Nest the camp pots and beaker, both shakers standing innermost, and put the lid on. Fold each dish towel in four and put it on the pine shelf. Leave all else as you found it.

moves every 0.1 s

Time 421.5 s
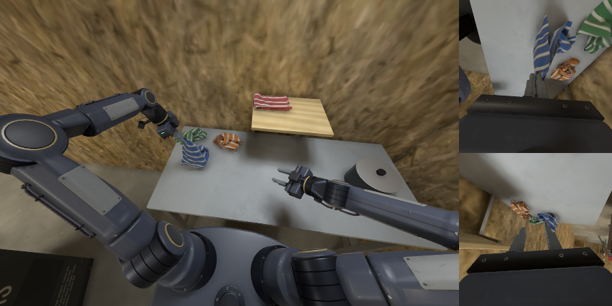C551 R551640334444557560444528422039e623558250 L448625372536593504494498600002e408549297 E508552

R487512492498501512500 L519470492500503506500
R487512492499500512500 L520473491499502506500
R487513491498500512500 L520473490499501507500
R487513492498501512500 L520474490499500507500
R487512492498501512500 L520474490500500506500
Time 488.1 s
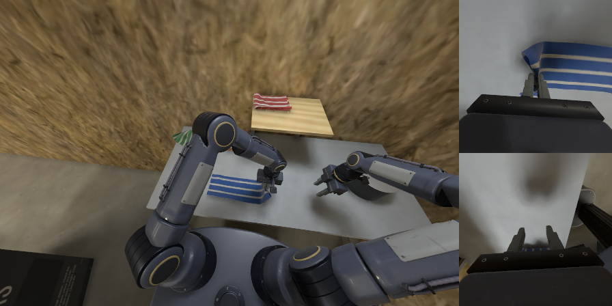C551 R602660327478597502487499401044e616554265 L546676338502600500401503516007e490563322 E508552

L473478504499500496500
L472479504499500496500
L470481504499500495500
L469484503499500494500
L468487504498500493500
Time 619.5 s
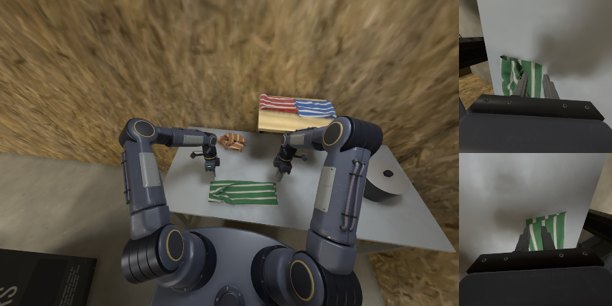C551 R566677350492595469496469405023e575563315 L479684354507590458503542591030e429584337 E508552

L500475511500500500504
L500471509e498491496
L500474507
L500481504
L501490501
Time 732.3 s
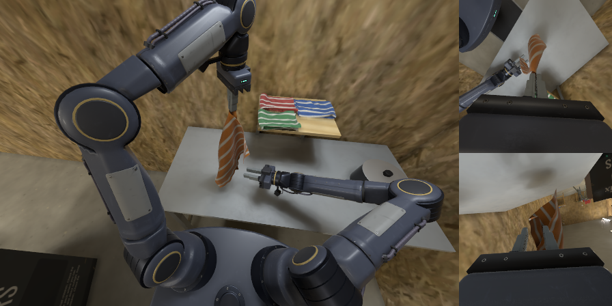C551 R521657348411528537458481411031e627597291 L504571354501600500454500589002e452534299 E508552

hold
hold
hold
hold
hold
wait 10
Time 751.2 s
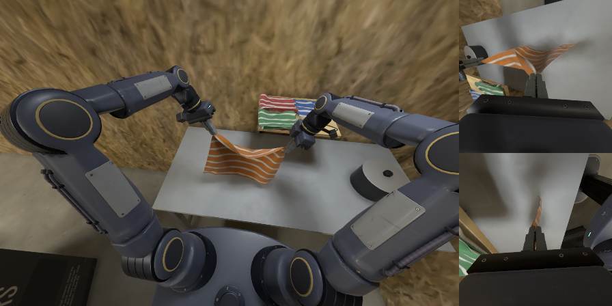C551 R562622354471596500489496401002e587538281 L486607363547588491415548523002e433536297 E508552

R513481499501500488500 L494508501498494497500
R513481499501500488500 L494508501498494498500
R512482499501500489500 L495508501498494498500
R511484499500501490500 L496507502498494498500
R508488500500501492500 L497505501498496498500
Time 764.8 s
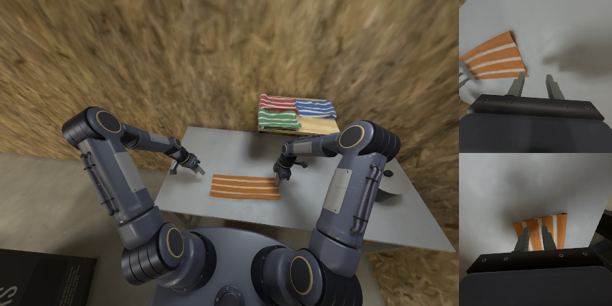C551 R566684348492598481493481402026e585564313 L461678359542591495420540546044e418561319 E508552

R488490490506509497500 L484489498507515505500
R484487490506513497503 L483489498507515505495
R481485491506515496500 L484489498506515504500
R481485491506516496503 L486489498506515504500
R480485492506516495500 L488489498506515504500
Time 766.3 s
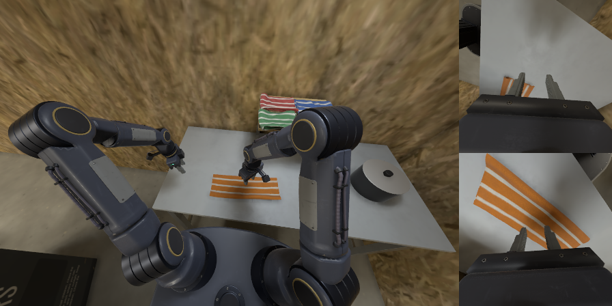C551 R526670343501600500423501437037e545546303 L443663356519598500477505597043e417548304 E508552

R462497502500518500500 L491490497506516504500
R461499503500518500500 L491490498505515504500
R461503503500518499500 L493491498504512504500
R462507504501518499500 L496494498503508503500
R463510504501517499500 L498496499502505501500
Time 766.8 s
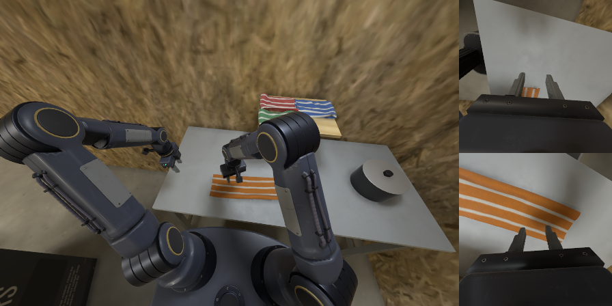C551 R506670344502600500407502464041e528550302 L438659356513599504501496600043e417545299 E508552

R464511504501517499500
R462511504500518499500
R463511504500518499500
R465512504501516499500
R472514503501513499500 L501499498
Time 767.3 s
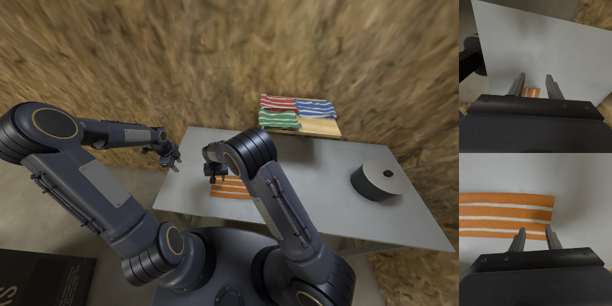C551 R486676347504600500400504497041e512561301 L438658356513599505504495600043e417544299 E508552

R480516502501510499500
R491518501
R496517500500502500500
R500512499
R501506499
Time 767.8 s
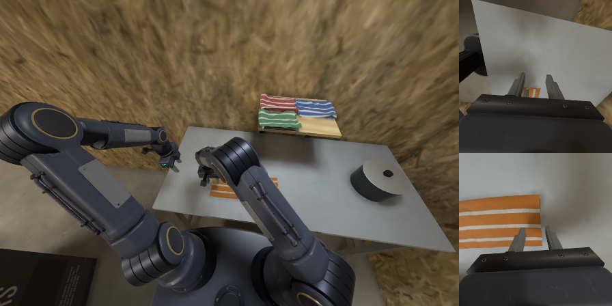C551 R480685348506600500400506507041e505569302 L438658356513599505504495600043e417544299 E508552

R501502499 L501499499
hold
hold
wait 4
R502499498
hold
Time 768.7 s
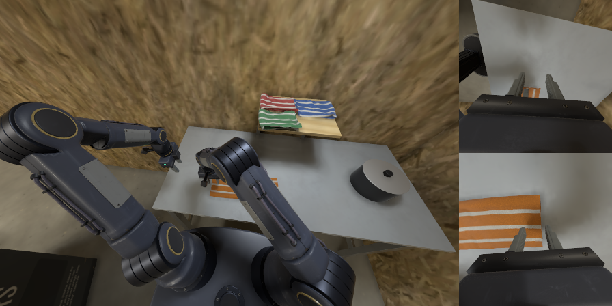C551 R480685348506600500400506507041e505569302 L438658356513599505504495600043e417544299 E508552

R501499499
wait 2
R501501499
R501502499
R501504499
R500505499
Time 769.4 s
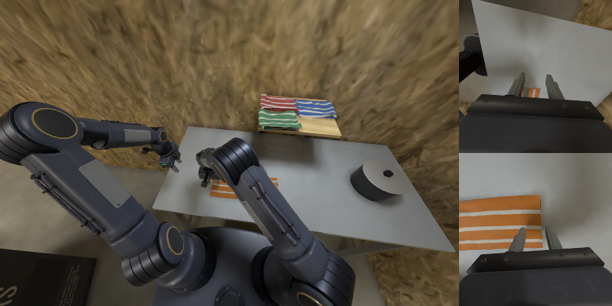C551 R480687348506600500400506507041e505570303 L438658356513599505504495600043e417544299 E508552

R500506499
R500505499
R501505499
R501505499
R501505499
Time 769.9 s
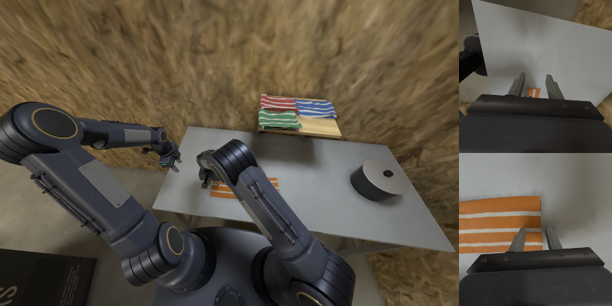C551 R480690348506600500400506507041e505572303 L438658356513599505504495600043e417544299 E508552

R500505499
R501505499
R501505499
R501504499
R500503499
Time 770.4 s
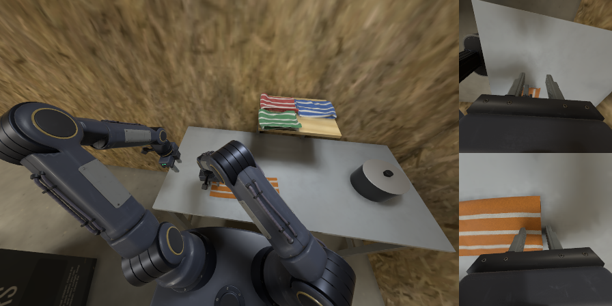C551 R480692348505600500400505507041e504574304 L438658356513599505504495600043e417544299 E508552

R501499499
hold
hold
hold
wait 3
R500501499500500499500
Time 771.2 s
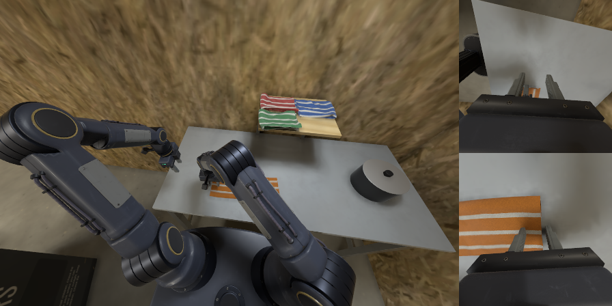C551 R480692348506600500400506507041e504574304 L438658356513599505504495600043e417544299 E508552

R500501499500500499494
hold
R501502499
hold
R502502499500500500493
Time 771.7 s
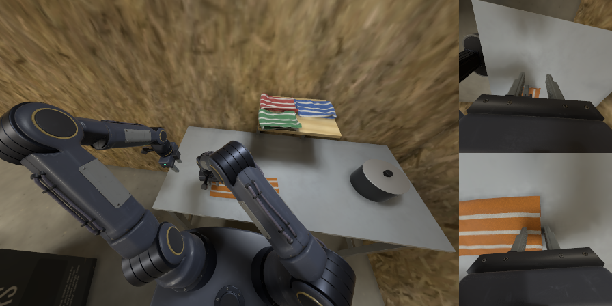C551 R480692348506600500400506507035e504574304 L438658356513599505504495600043e417544299 E508552

R503501499500500499500
R506501499500500498490
R507502499500500498490
R506501498500500499495
R507501498500500498500
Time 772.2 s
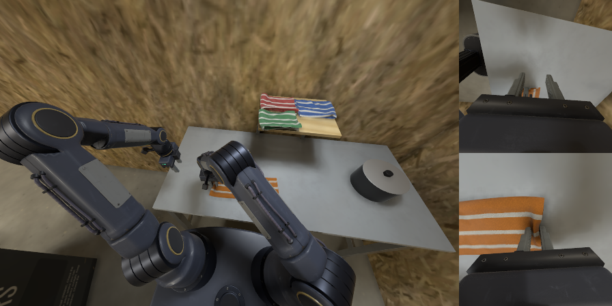C551 R481692348507600500400507506018e504574304 L438658356513599505504495600043e417544299 E508552

R508502498500500498491
R507502498
R508501498499500498493
R506501499
R504501499500500499500
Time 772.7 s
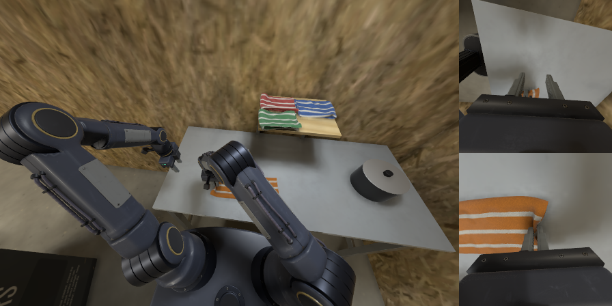C551 R484692348510600499401510506007e504574304 L438658356513599505504495600043e417544299 E508552

R503501499
R502501498500500499500
hold
hold
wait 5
R502499499500501501500
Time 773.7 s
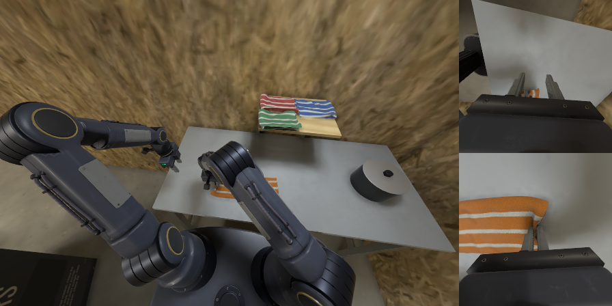C551 R484692348511599499401511506007e503574304 L438658356513599505504495600043e417544299 E508552

R503497498
R503493499500500502500
R504488499
R505485499501500503500
R506484498501500503500
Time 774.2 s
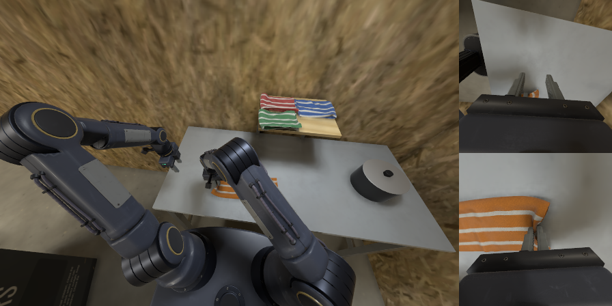C551 R486689347509600499401509507007e506570303 L438658356513599505504495600043e417544299 E508552

R508484498500500503500
R510483499500500503500
R516480498500500504500
R521477497500500505500
R526475497500500505500
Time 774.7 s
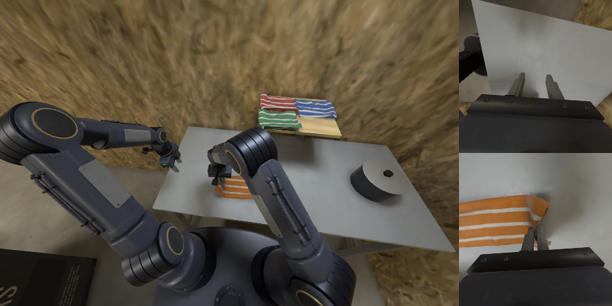C551 R492679347502600500400502507007e516560303 L438658356513599505504495600043e417544299 E508552

R527475498500500505500
R529475497500500506500
R529477497501500506500
R530481497501500506500
R531484496500500507500
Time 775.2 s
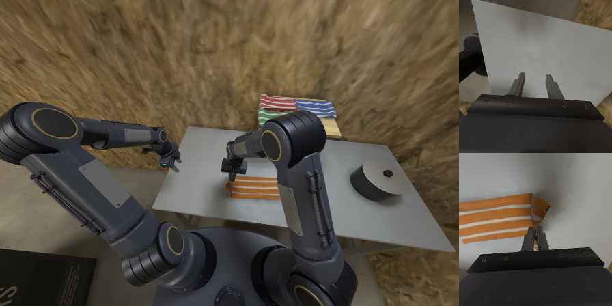C551 R505668346492600501401492507007e534548301 L438658356513599505504495600043e417544299 E508552

R532487496500500508500
R533488497501500508500
R533491497501500508500
R533493496500500509500
R534498496500500510500
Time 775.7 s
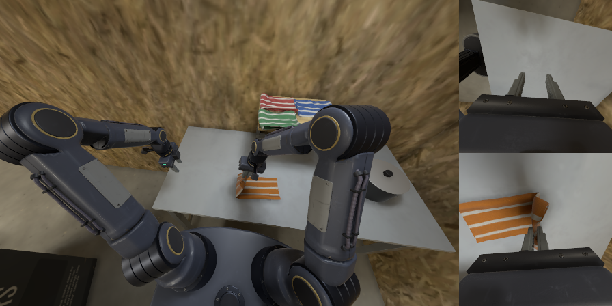C551 R523662345477597501403477507006e556543300 L438658356513599505504495600043e417544299 E508552

R533503497501500510500
R533509496501500511500
R533511497501500511500
R532512497501500511500
R530512497501500511500
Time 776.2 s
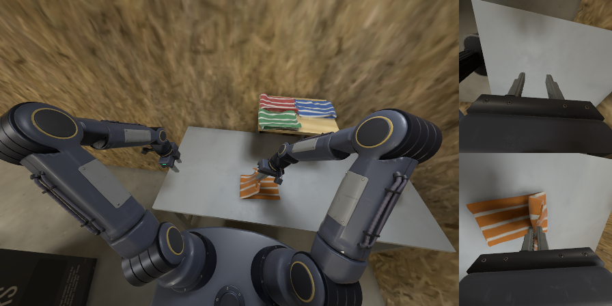C551 R537666344461592503408461506006e580548301 L437658356513599505504495600043e417544299 E508552

R528515497501501511500
R525517497501500510500
R522518497501500509500
R520518497501500508500
R519519498500501507500
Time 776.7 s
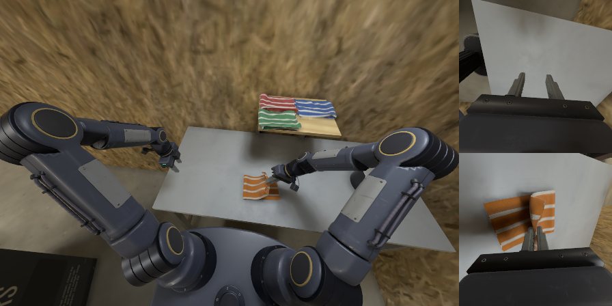C551 R550674343446584504416446506006e600561301 L437658356513599505504495600043e417544299 E508552

R518519498500500507500
R515516498500500506490
R512513498501500504500
R509511498501500502500
R507511498500500502500
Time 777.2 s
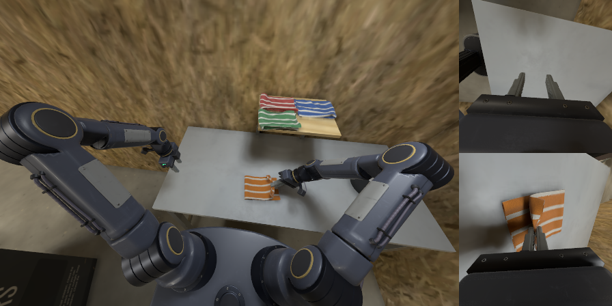C551 R559683342437578504422437505005e609571300 L437658356513599505504495600043e416544299 E508552

R507510499
R507509499500500501500
R505506499
R503504499501500501500
hold
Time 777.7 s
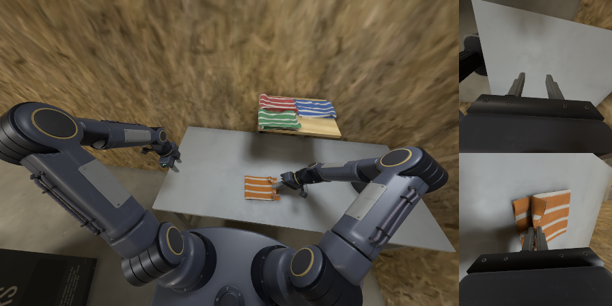C551 R561687342436577504424436505005e612576301 L437658356513599505504495600043e417544299 E508552

hold
R500499499
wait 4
R499499500
hold
hold
hold
R500500499
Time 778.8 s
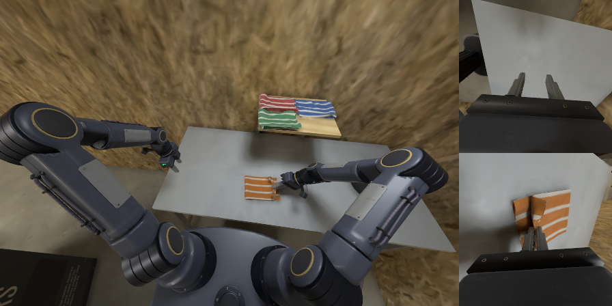C551 R561688343436576505424436505005e612576301 L437658356513599505504495600043e416544299 E508552

R500501499
R500501499
R501501499500500500510
R501501499500500500505
R502501499500500500510
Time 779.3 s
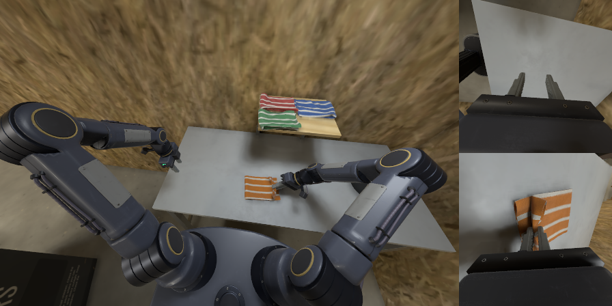C551 R562688342436576505424436505014e612576301 L437658356513599505504495600043e417544299 E508552

R503500499
R505499498500500500506
R507499498
R508500499
R509500499
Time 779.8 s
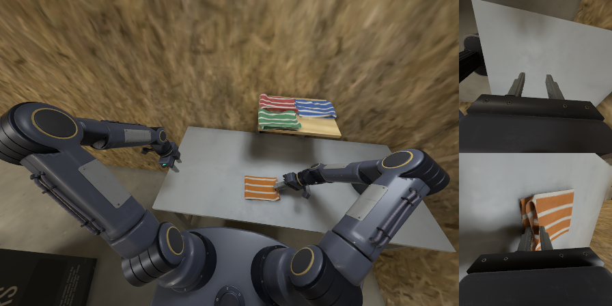C551 R565689342436576505424436505017e613577300 L437658356513599505504495600043e416544299 E508552

R510500498
R510499498
R511499498500500500504
R512499498
R514499498500500500506
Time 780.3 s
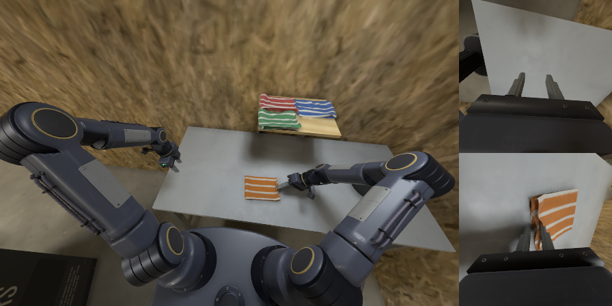C551 R570689342436577505424436505021e615577298 L437658356513599505504495600043e416544299 E508552

R513497498500499499500
R512495497501498498500
R508492496503494495500
R506489494505491493504
R503486494506489490500
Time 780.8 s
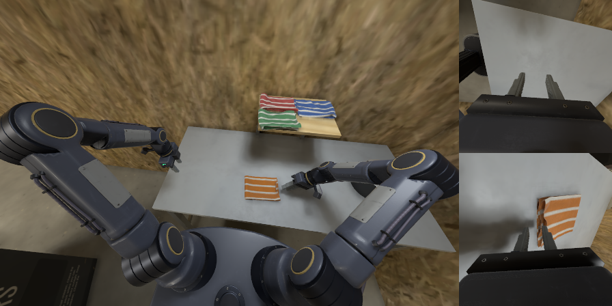C551 R575685340441581503419442495027e614572296 L437658356513599505504495600043e416544299 E508552

R502485493506488489503
R501484493507487489500
R502484494507487489500
R502485494506488490500
R502487494505489491500
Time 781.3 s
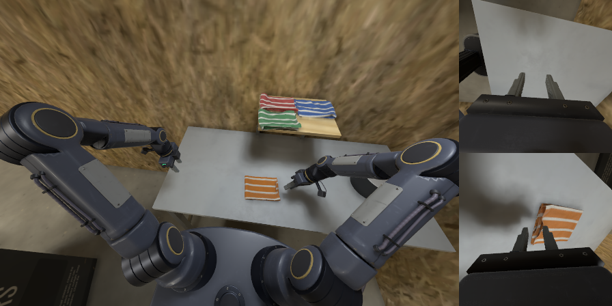C551 R577677337457590502413460471030e607560293 L437658356513599505504495600043e417544299 E508552

R501490495504492493500
R501493497503495495503
R500496498
hold
hold
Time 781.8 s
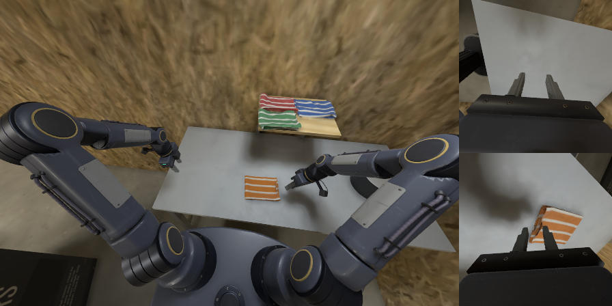C551 R577675336463593502413466464033e604555292 L437658356513599505504495600043e417544299 E508552

hold
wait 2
R499500499501498500500 L504500498
R498499498501495499500 L511501496
R496499497502491498500 L523502493
R494498496504487497503 L533503490
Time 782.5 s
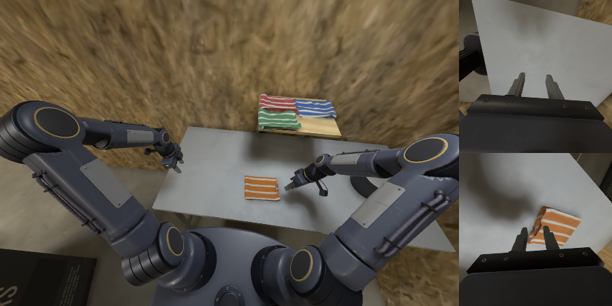C551 R576675336463593502415467460033e603555292 L440658355513599505504495600043e418544300 E508552

R492498495505485496500 L540505488
R491498495505483496505 L544505487500500500503
R491498496505483495500 L545505487
R491498496505483496500 L544505487
R491498495505483496500 L544505486
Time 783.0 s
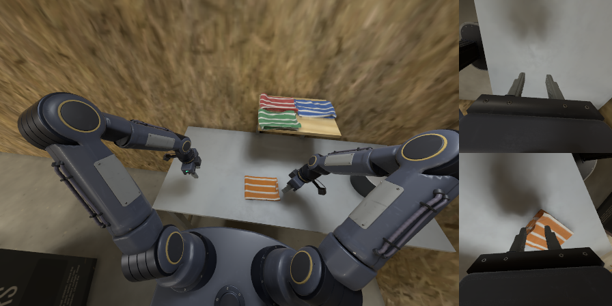C551 R572674334470595500427477435038e600553292 L461661349513599505504495600043e427543305 E508552

R491498495505483496503 L545505486
R492498495505484496500 L544505486
R491498495505484496500 L544505487
R491498496505483495500 L544505487
R491498496505483495503 L545506487500500500500
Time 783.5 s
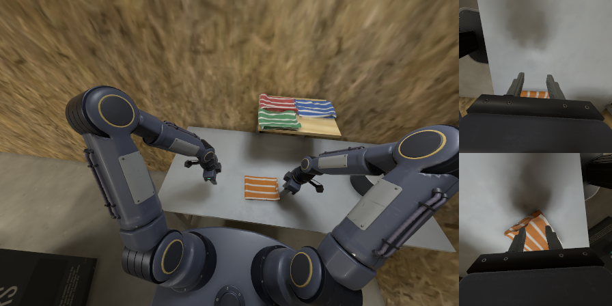C551 R568674332477597501449488415041e596550293 L484664343513599505504495600046e442543312 E508552

R491498496505483496500 L543507487
R491498495504483496500 L541508487
R491498496505483496500 L537509488
R491498496505483496503 L533511489
R491499496505484496500 L532513489
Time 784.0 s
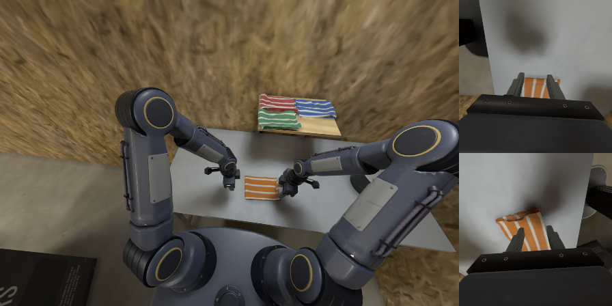C551 R563673330484599503479500402047e591548293 L507669337512599505504495600046e461545316 E508552

R492500496504485496500 L531513490
R494504497503489497500 L530513490
R496508497502493498500 L530513490
R498511498501497499500 L529513490
R499511499 L526511491
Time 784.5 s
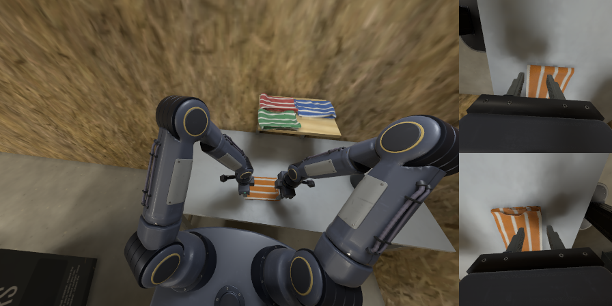C551 R560676329488599506497505400047e587548296 L523676332512599505504495600046e478550317 E508552

R499509500 L519508493
R499505500 L512505495
R499502500
L501500499
hold
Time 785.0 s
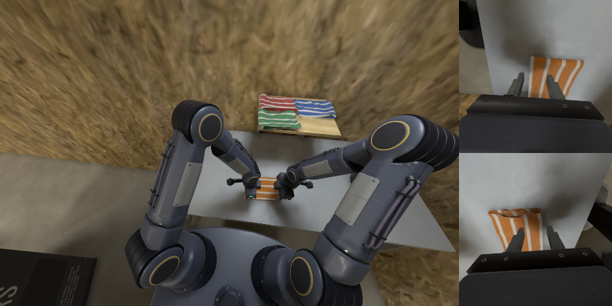C551 R560679329488599506497505400047e586550299 L529679330512599505504495600046e484553317 E508552

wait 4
L498499499
hold
hold
hold
R499500499 L499501500
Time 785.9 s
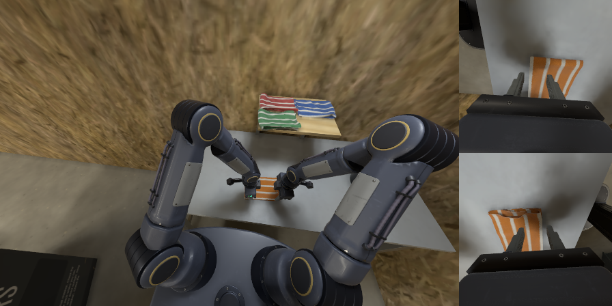C551 R560679329488599506497505400047e586550299 L528679330512599505504495600046e484553317 E508552

R499503499 L499503500
R499505499 L499505500
R500505500 L500506500
R499505500 L500506500
R499505500 L500505500
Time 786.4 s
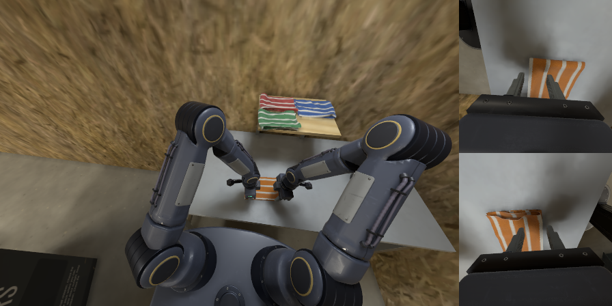C551 R560682330488599506497505400047e585551301 L528682331512599505504495600046e485554318 E508552

R499505500 L499505500
R500505500 L499505500
R499506499 L499506499500499500500
R499506499 L500506499
R499505500 L500505500
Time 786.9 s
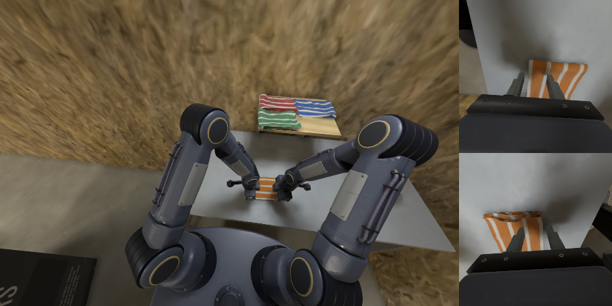C551 R560685330488599506497505400047e585553304 L529685331512599504503495600046e487556319 E508552

R500505500 L499505500
R499505500 L499505500
R499505499 L499506500
R499505500 L500505500
R500505500 L499505500
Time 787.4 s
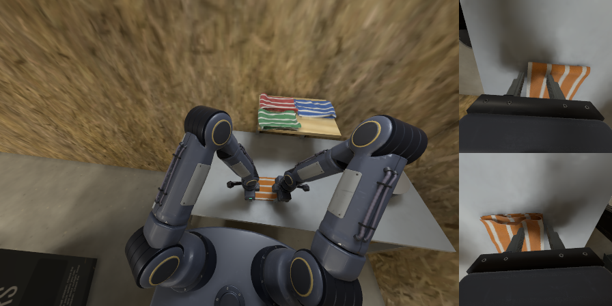C551 R560688330488599506497505400047e584556306 L529688331512599505503495600046e489559320 E508552

R500505499 L500505499
R499505498 L500506499
R499505499 L500505499
R499505500 L499506499
R499505500 L499505499
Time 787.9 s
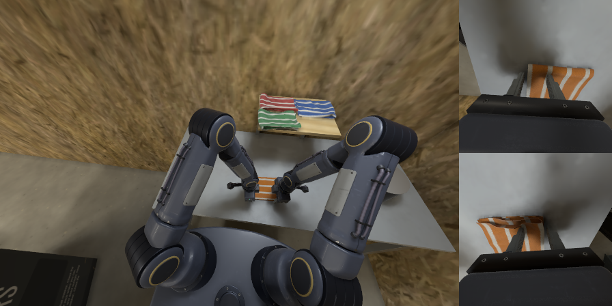C551 R560691330488599506497505400047e583558309 L529691331512599505503495600046e491561320 E508552

R499505499 L499505499
R499504499 L499504499
R499499499 L499499499
hold
hold
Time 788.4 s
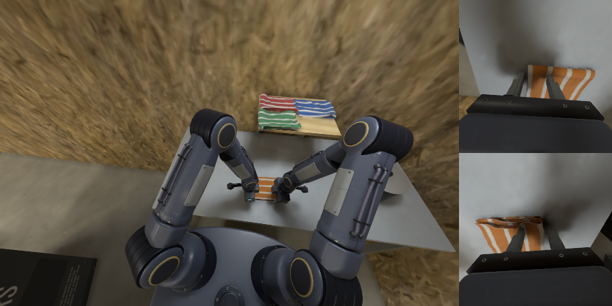C551 R560692330488599506497506400047e582558309 L529692331512599505503495600046e492561320 E508552

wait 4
R500500499 L499501499
R500501499499501499493 L499501499500501500493
hold
L499501500
L499501499500500500497
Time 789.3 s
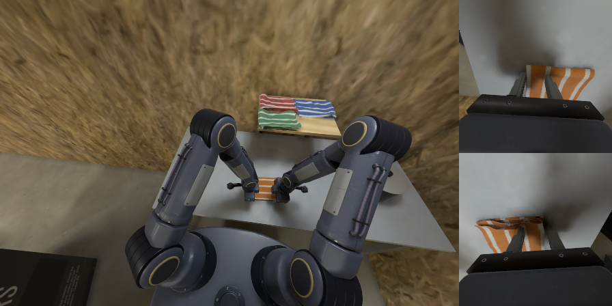C551 R560692330489599505496505400040e582558310 L529692332512599505504495600039e492561320 E508552

R499501499500500500497 L499502499500500500490
hold
L499502499500500500509
hold
hold
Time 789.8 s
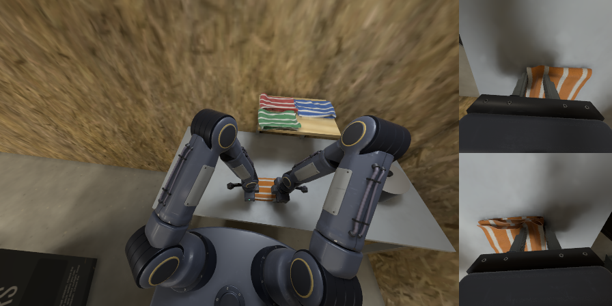C551 R560692330489599506496505400038e581558310 L529692332512599505504494600032e492561320 E508552

hold
R499502499500500500492 L499501499499500500490
R499502500 L500502500500500500490
R499501502500500500490 L500502502500500500484
R500501503 L500502503
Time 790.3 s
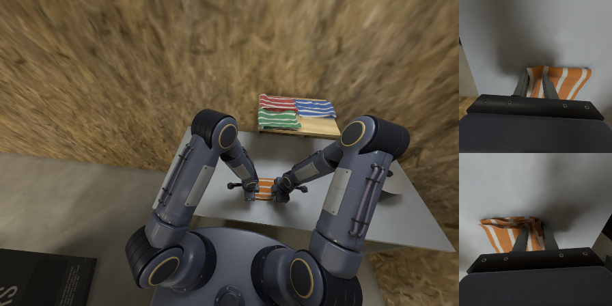C551 R560692331489599506496506400031e581558310 L529692332512599506504494600030e492561320 E508552

R500501503500500501490 L499502504500500500490
R500501504501500500490 L499502504501500500490
R500502504501500500491 L499502504501500500490
R499502504 L499502504
R500501504501500500495 L499502504501500500494
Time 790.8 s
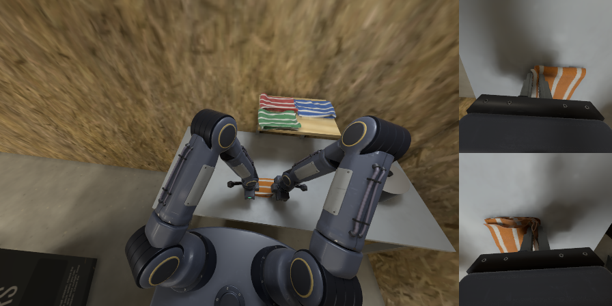C551 R560692333488599508496507400010e582559310 L529692335512599507504492600012e492562321 E508552

R500501504501500500495 L499502504501500500494
R501501504 L499502504501500500495
R501501503 L498502503500499500495
R500501502 L498502502500500500495
R500502501501500500490 L498502501500500500500
